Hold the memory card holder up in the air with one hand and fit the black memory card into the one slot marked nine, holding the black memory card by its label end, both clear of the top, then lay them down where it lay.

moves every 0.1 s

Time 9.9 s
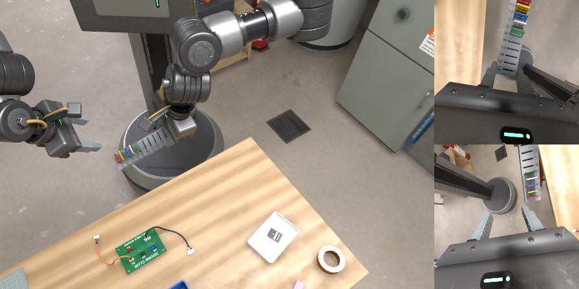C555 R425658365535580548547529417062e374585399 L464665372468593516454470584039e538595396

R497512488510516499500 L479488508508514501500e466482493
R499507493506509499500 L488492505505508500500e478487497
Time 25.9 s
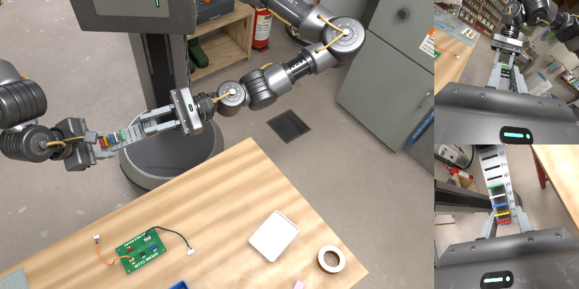C555 R432674369544575549533537413039e368598394 L454656371407502464466460585030e574636421

hold
hold
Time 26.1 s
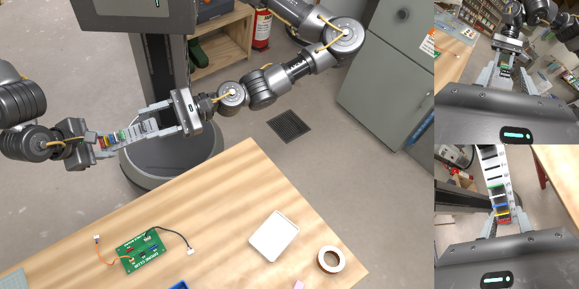C555 R432674369544575549533537413039e368598394 L454656371407502464466460585057e574636421

hold
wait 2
L500499500500501499500
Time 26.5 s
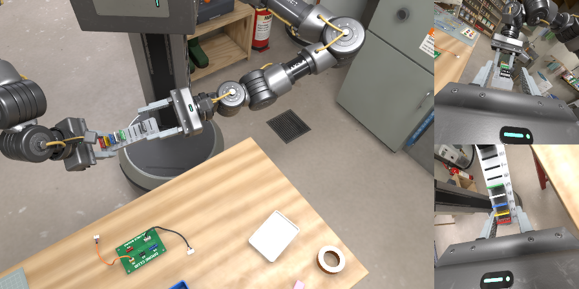C555 R432674369544575549533537413039e368598394 L454656371407502464466460585058e574636421

hold
L500500500502502496500
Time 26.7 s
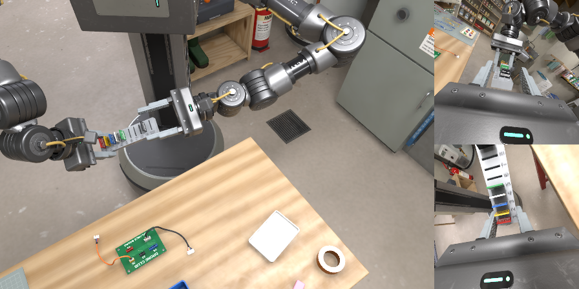C555 R432674369544575549533537413039e368598394 L454656371407502465467460585058e574635421

L500501501503503493500
L501502502504505488500
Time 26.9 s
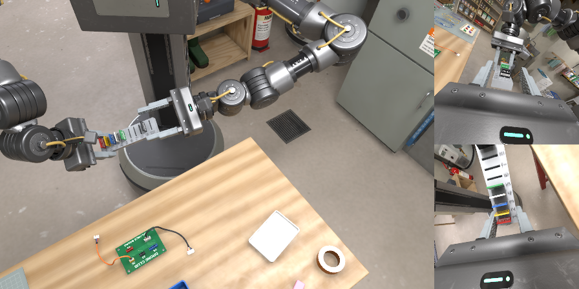C555 R432674369544575549533537413039e368598394 L454656371406507467466460585058e574633420

L502503502506508483500
L503502502508510480500
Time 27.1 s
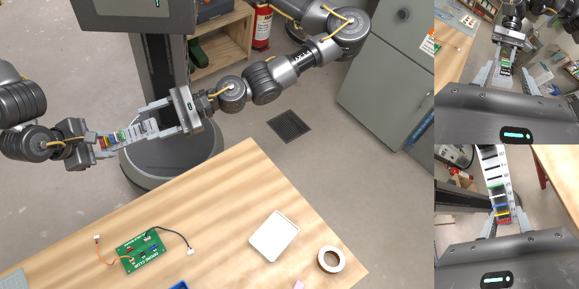C555 R432674369544575549533537413039e368598394 L455657371406519472467460586058e574627419

L503502502508510478500
L503503502508510477500e484458484
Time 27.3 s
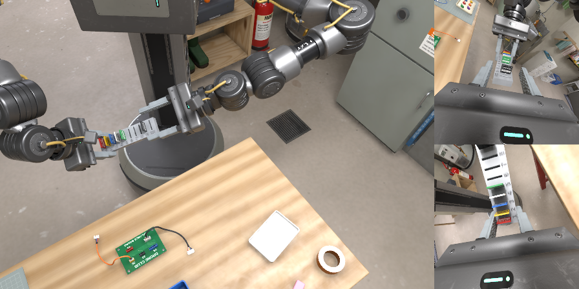C555 R432674369544575549533537413039e368598394 L455657372408534480467460586058e573620417

L504503502508511477500
L504503502508511477500
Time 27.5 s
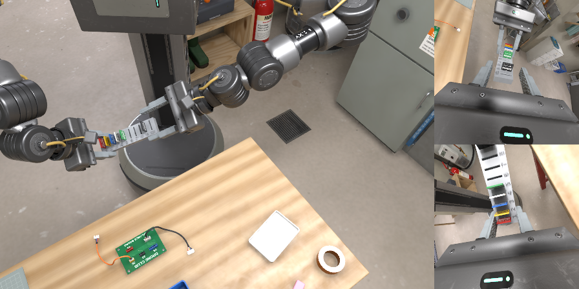C555 R432674369544575549533537413039e368598394 L456658372414549489467461586058e569611413

L503503502508510477500
L502503502508510477500
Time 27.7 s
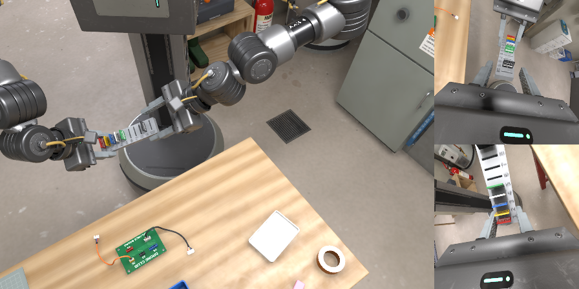C555 R432674369544575549533537413039e368598394 L457658373422563498467461586058e563604410

L501503502508511477500
L501503501508511477500e450460479
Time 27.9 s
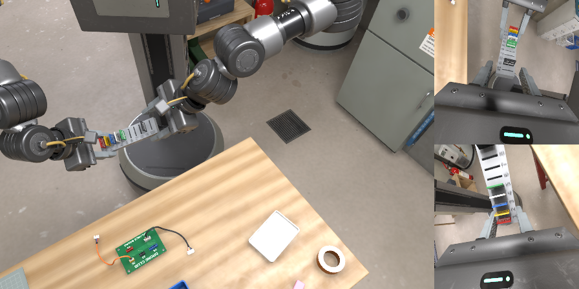C555 R432674369544575549533537413039e368598394 L458659373433574508467461586058e555597405

L501503501508511477500
L501503502508510479500
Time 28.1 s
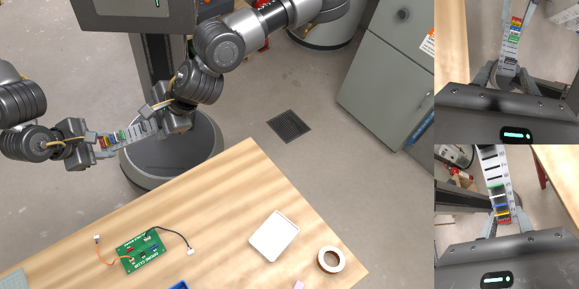C555 R432674369544575549533538413039e368598394 L458660373447583517467462586058e545588401

L500504502507509481500
L500504502505507485500
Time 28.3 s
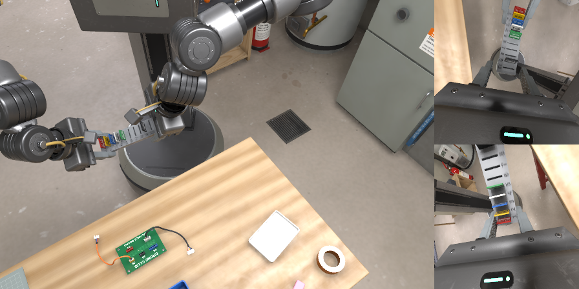C555 R431674369544575549533537413039e368598394 L458660373460588524468461586058e534583399

L499504502503505490500
L499504502502502495500
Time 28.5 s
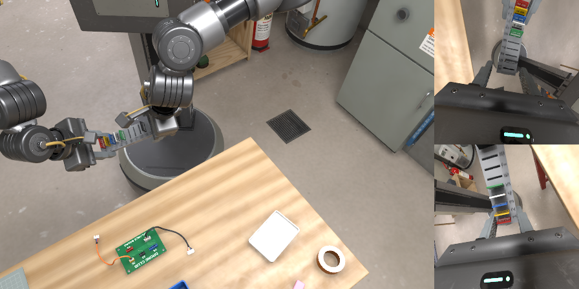C555 R431674369544575549533537413039e368598394 L458661373466590527468462586058e528581397

L500503501501501498500
L500502501500501499460
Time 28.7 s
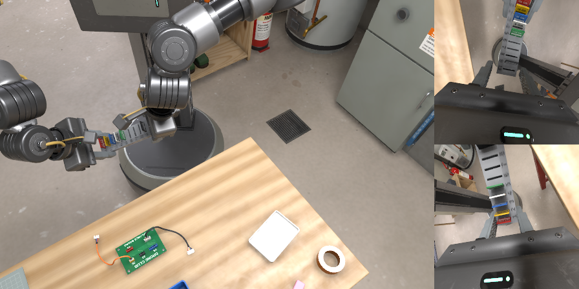C555 R431674369544575549533537413039e368598394 L458662374469591529468461586058e526581397

L500501501500500500460
L500500501500500500460
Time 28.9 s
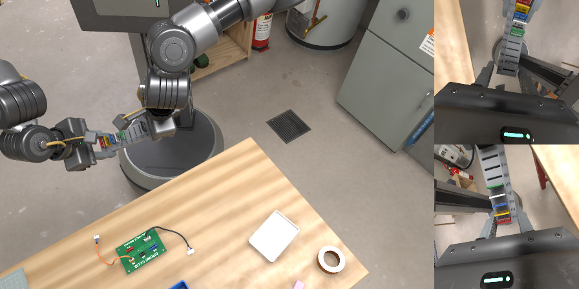C555 R432674369544575549533537413039e368598394 L458662374470591529468462587052e526581397

L500499500500500500460
L500500500500500500490
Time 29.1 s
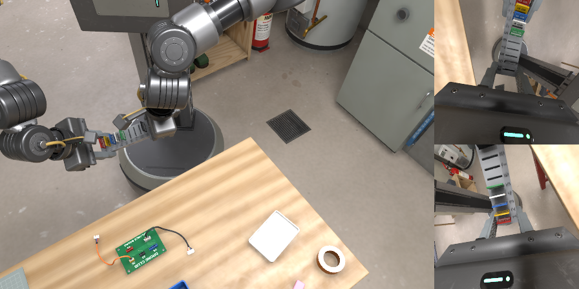C555 R432674369544575549533537413039e368598394 L458662374470591529468461586039e526581397

L500500500500500500490
L500500500500500500490
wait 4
R500500500500500499527
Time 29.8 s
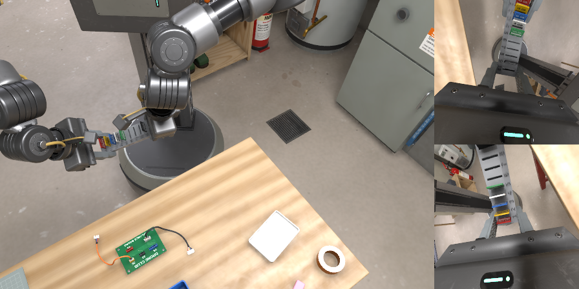C555 R431674369544575549533538413039e368598394 L458662374470591529468461586039e526581397

hold
hold
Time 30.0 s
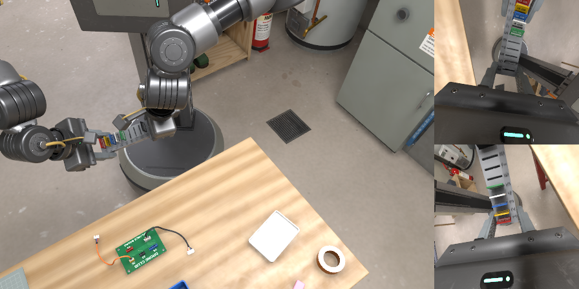C555 R432674369544575549533537413050e368599394 L458662374470591529468461586039e526581397

hold
hold
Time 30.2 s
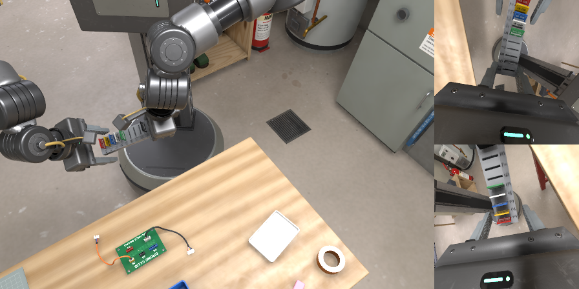C555 R431674369544575549533537413066e368599394 L458662374470591529468461586039e526581397

hold
R499499500
R499498499
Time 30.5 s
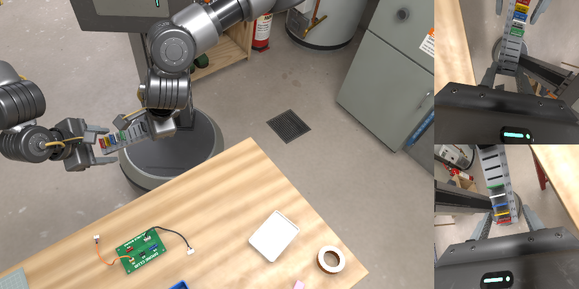C555 R432674369544575549533537413066e368599394 L458662374470591529468461586039e526581397

R496494497
R493488493
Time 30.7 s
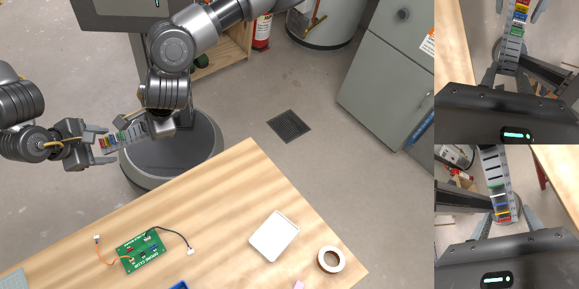C555 R431673369545575549533537413066e368598395 L458662374470591529468461586039e526581397

R489481488
R486474484 L501500500499499500500
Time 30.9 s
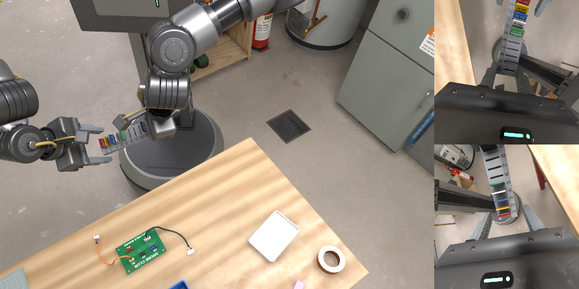C555 R429671367545575549533537413066e368596395 L458662374470591529468461586039e526581397

R484472482 L506503498497496500500
R485475484 L513506496495492500500
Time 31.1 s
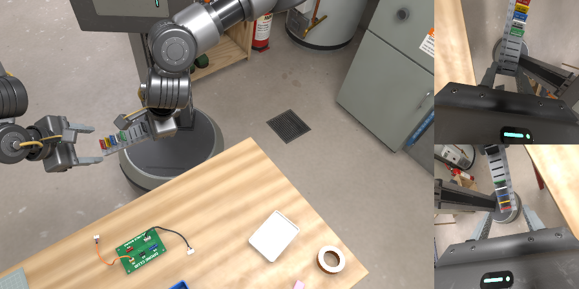C555 R425664362545575549533537413066e370593396 L459662374470591527466463586039e527581397

R489480487 L522512493492486500500
R493487491 L532517489488480500500
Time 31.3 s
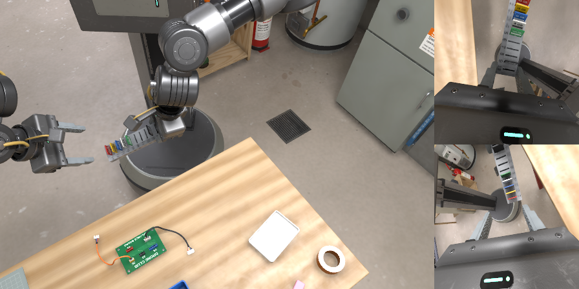C555 R423659360545575549533537413066e371591396 L463665372468593519458468585039e534583399

R495491494 L539520487486475499500
R496493496 L543521486484473499500
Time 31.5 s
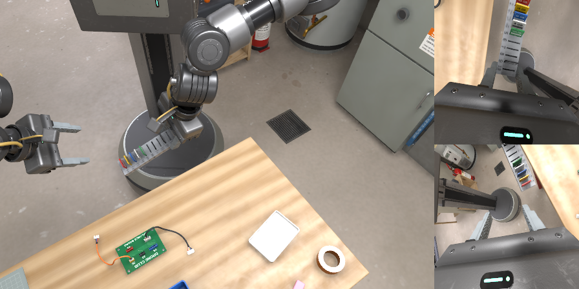C555 R422657358544575549533537413066e372590396 L471669369466594504443476579039e544586402

R497494497 L544521486484473499500e543513521
R496495497 L545521485484472499500e537513520
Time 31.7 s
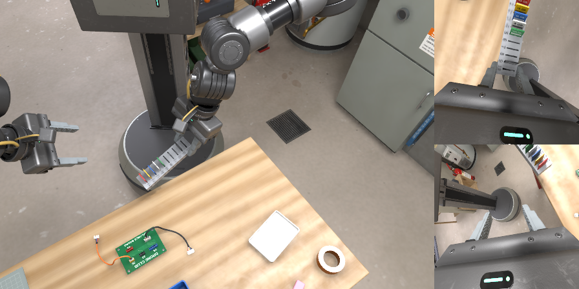C555 R421656357544575549533537413066e373590397 L477672367467594491432483571039e553589406

R496495497 L543520486484473499500
R497495496 L542521487485475499500
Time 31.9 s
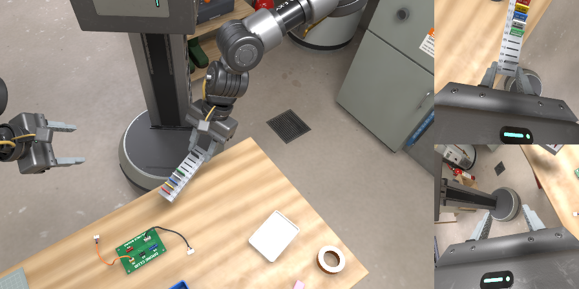C555 R420655357545575549533537413066e373590397 L487677364471592474419490558039e559592410

R498495497 L536523489487479499500
R498496498 L527525492490484499500
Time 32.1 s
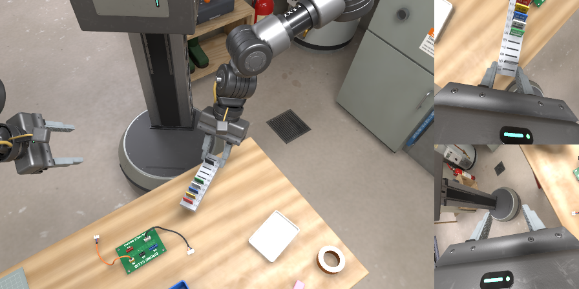C555 R420654356544575549533537413066e374590397 L497682361478588458409497541039e564596412

L517524495494489499500
L508521498
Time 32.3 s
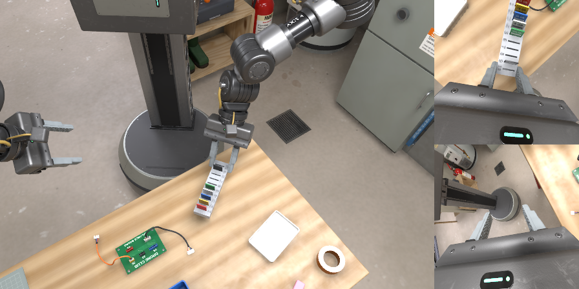C555 R420653356544575549533537413066e374590397 L501688360483586452406499533039e565600412

R499500500 L502515499
L500508500499500500500
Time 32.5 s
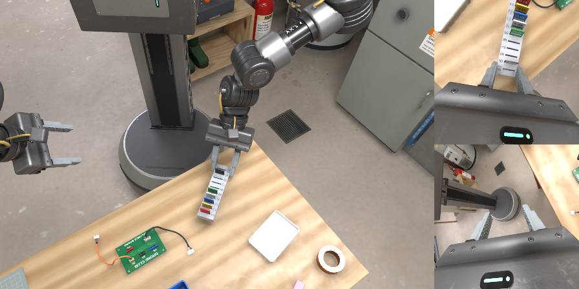C555 R419653355544575549533537413066e374590397 L501691360484586452405500532039e565603412

hold
hold
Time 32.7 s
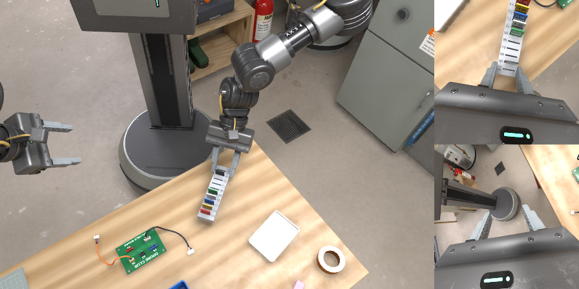C555 R419653355544575549533537413066e374590397 L501692360484586451405500532039e565604411

L500500500
hold
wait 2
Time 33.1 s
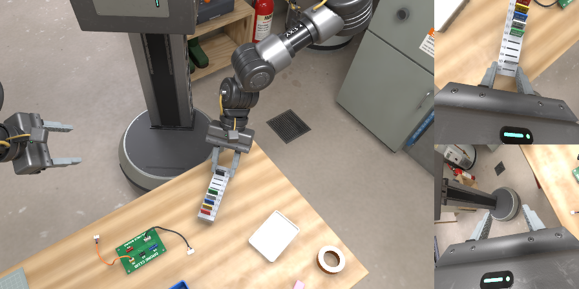C555 R419653356544575549533537413066e374590397 L502692360484586451405500532039e566604411

hold
L500501500
L500505500
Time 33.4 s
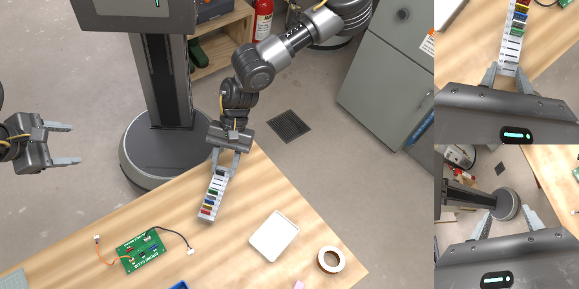C555 R419653356544575549533537413066e374590397 L502692360484586451405500532039e566604411

L500509500
L499511501e496504496
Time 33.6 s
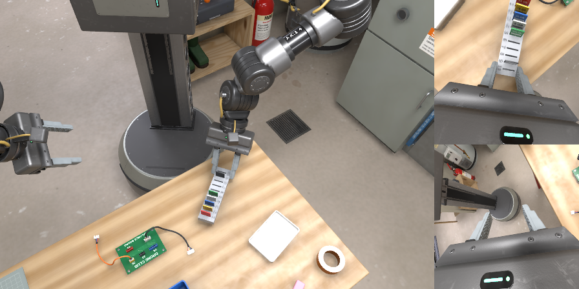C555 R419653356544575549533537413066e374590397 L502695360484586451405500532039e565605411

L499511501
L500509500
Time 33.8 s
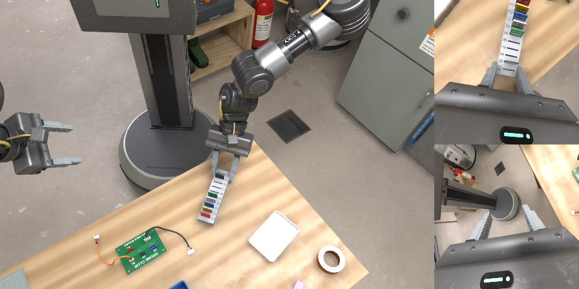C555 R419653355544575549533537413066e374590397 L501697360484586451405500532039e565606410

L500506500
L500503500
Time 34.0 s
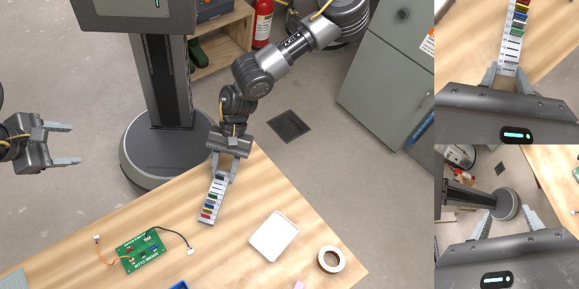C555 R419653356544575549533537413066e374590397 L501698360484586451405500532039e565607410

L500502501499500500519
hold
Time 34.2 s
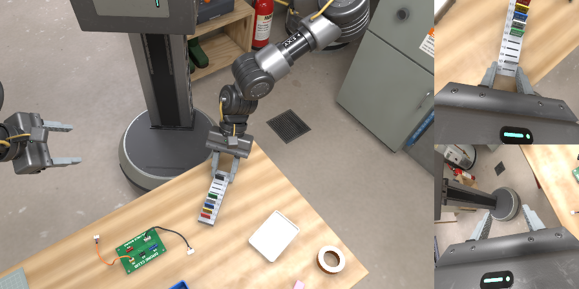C555 R419653356544575549533537413066e374590397 L501698360483585450405500531039e565607410

hold
hold
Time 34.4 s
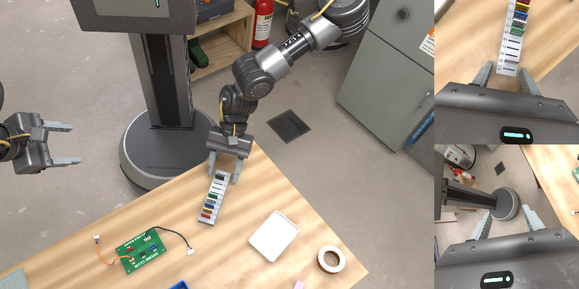C555 R419653356544575549533537413066e374590397 L501698360483585450405500532058e565608410

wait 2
L500499500
L500498500
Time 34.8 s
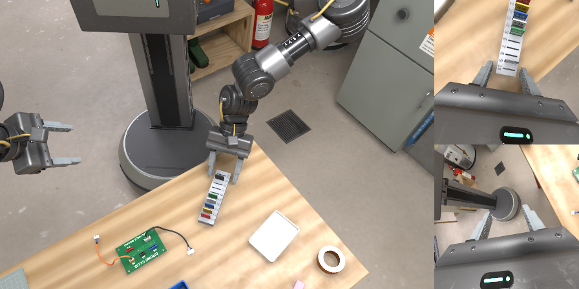C555 R419653356544575549533537413066e374590397 L501698360484585450405500532058e565607410

L500493500
L500487501
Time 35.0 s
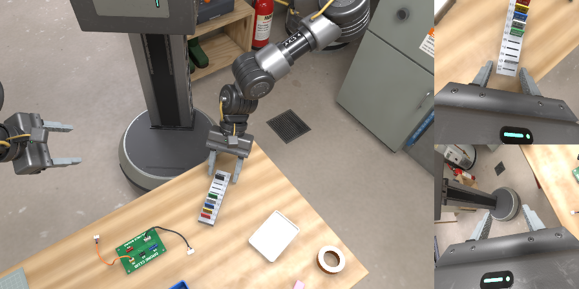C555 R419653355544575549533537413066e374590397 L501697360483585450405500532058e565607411

L501479502
L501473503
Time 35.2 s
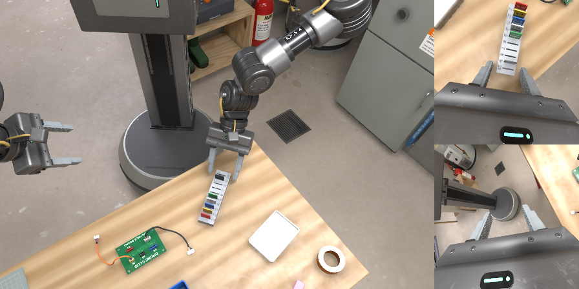C555 R419653355544575549533537413066e374590397 L502693360483585450405500532058e566604412

L501468503
L500466503
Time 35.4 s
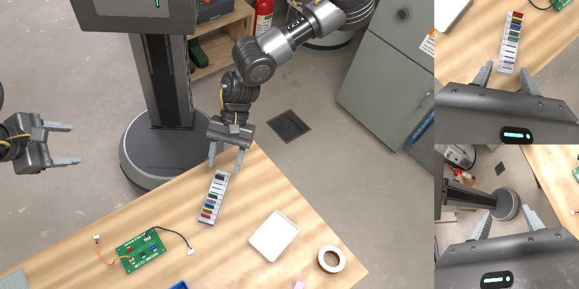C555 R419653356544575549533537413066e374590397 L502687361483585450405500532058e566600413

L500469502
L500476502e499480506
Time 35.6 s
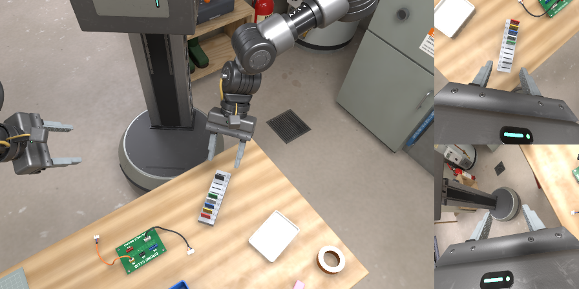C555 R419653356544575549533537413066e374590397 L502680361483585450405500532058e567596415

L501486501e498487503
L501493500
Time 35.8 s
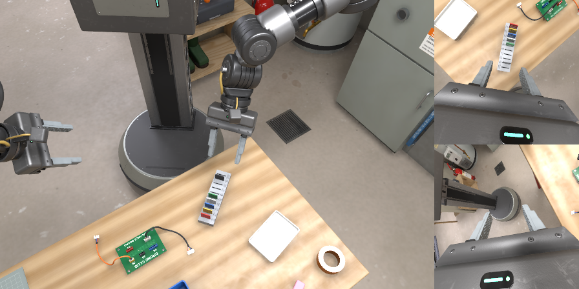C555 R419653356544575549533537413066e374590397 L502677361483585450405500532058e567593416

L500498500
hold
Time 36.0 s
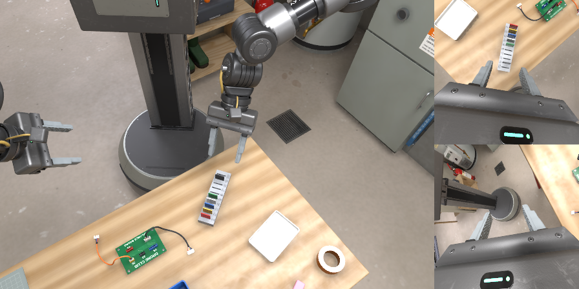C555 R419653356544575549533537413066e374590397 L502676362484585450405500532058e567593416

hold
hold
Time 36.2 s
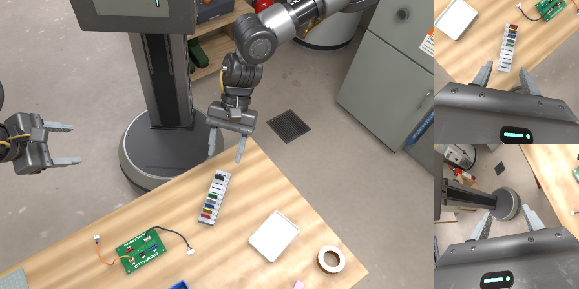C555 R419653356544575549533537413066e374590397 L502676361484585450405500532058e567593416

hold
hold
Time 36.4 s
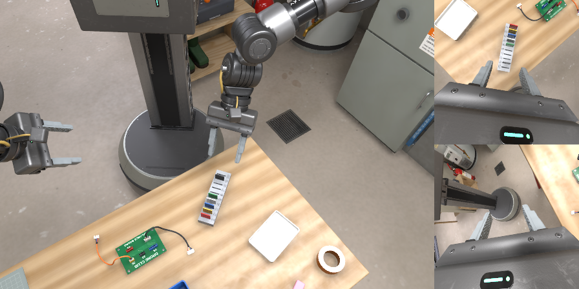C555 R419653356544575549533537413066e374590397 L502676362484585450405500532058e567593416

hold
hold
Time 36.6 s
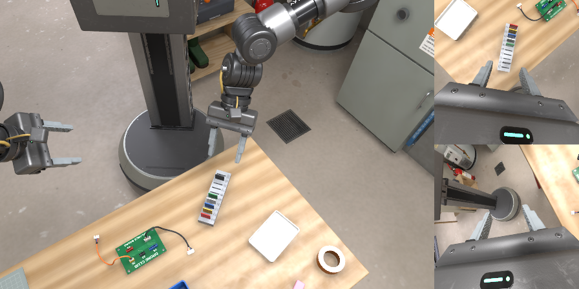C555 R419653356544575549533537413066e374590397 L502676362484585450405500532058e567593416

hold
